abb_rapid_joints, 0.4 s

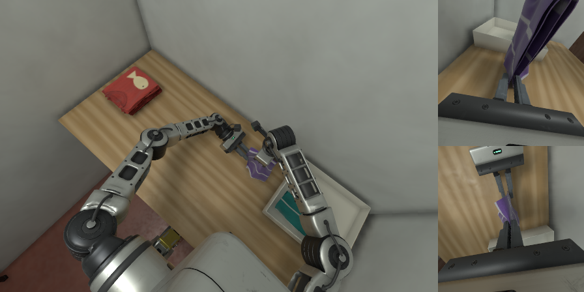R joints 88 1 -85 61 -99 90 -30, 531 32 968, 10 0 -99, 99 -1 10, 4. L joints 62 26 -89 42 -20 66 -111, 543 79 838, 0 -94 -34, -100 0 0, 14. Torso joints 417. Base. Camera 224 61 1653, 31 16 -94, 63 -77 8
T_ROB_R: MoveAbsJ [87.7,0.9,-84.9,60.8,-99.5,90.1,-30.1], vmax, fine, tool0;
T_ROB_R: g_MoveTo 3.6;
T_ROB_L: MoveAbsJ [61.6,25.9,-88.8,41.6,-20.1,66.1,-111.0], vmax, fine, tool0;
T_ROB_L: g_MoveTo 13.8;
Set_torso [417.2];
Set_base [0.0,0.0,0.0];

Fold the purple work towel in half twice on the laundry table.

T_ROB_R: MoveAbsJ [87.7,0.9,-84.9,60.8,-99.5,90.2,-30.2], vmax, fine, tool0;
T_ROB_R: g_MoveTo 0.0;
T_ROB_L: MoveAbsJ [61.7,24.8,-88.7,39.4,-20.1,67.3,-111.2], vmax, fine, tool0;
T_ROB_L: g_MoveTo 9.3;
